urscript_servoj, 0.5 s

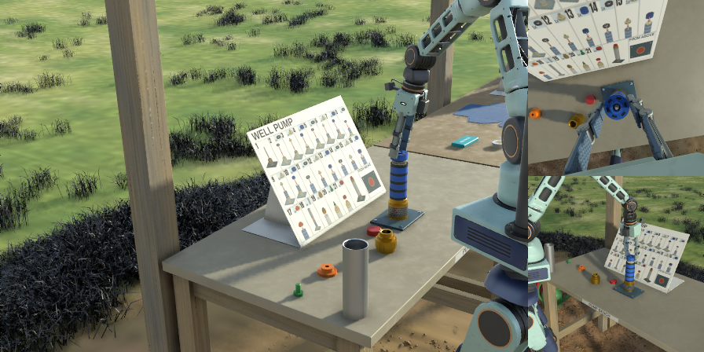R joints 25 27 16 105 0 40 -35, 546 -74 1029, 18 9 -98, 42 -91 -1, 51. Torso joints 423. Base. Camera -872 1195 1656, 81 -46 -35, -51 -86 -4
servoj([0.4385, 0.4721, 0.2864, 1.8239, -0.0037, 0.7052, -0.6164])
rq_move(161)
set_torso([0.423])
set_base([0.000, 0.000, 0.0000])

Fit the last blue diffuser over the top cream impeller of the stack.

servoj([0.3549, 0.4618, 0.2064, 1.8580, -0.0111, 0.6487, -0.3931])
rq_move(179)
